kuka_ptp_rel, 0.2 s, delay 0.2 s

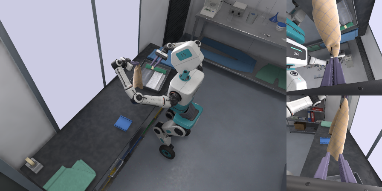R joints 113 62 -102 114 -28 43 125, 422 -47 295, 7 91 -41, 100 -7 0, 27. L joints 117 47 -80 62 154 -101 123, 453 182 468, -13 -86 -50, 99 -17 3, 2. Torso joints 253. Base. Camera -290 1231 1639, 33 -53 -78, -81 -58 6

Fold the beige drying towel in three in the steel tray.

R: PTP_REL {A1 -0.03, A2 -0.03, A3 0.00, A4 -0.05, A5 0.01, A6 0.01, A7 -0.02}
L: PTP_REL {A1 -0.01, A2 -0.03, A3 -0.04, A4 -0.07, A5 0.01, A6 -0.02, A7 -0.04}
L: GRIP(0.0)
